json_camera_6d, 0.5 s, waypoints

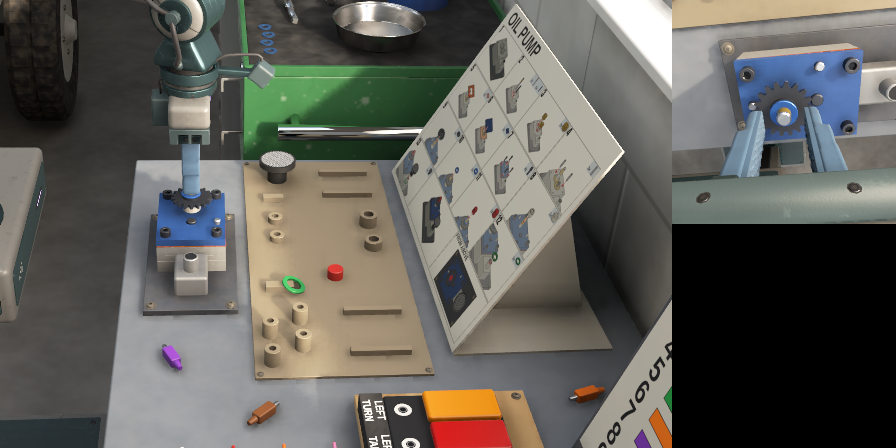R -181 -60 1327, -5 85 53, 10 53 -84, 31. Base. Camera 766, 5 -84 -53
{"arm": {"position": [-0.181, -0.060, 1.327], "rotation": [0.993, -0.010, 0.117, 0.104, 0.532, -0.840], "gripper": 0.031}, "base": [0.000, 0.000, 0.000]}

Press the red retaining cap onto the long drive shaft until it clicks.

{"arm": {"position": [-0.028, -0.020, 1.290], "rotation": [0.993, -0.009, 0.116, 0.103, 0.532, -0.840], "gripper": 0.034}, "base": [0.000, 0.000, 0.000]}
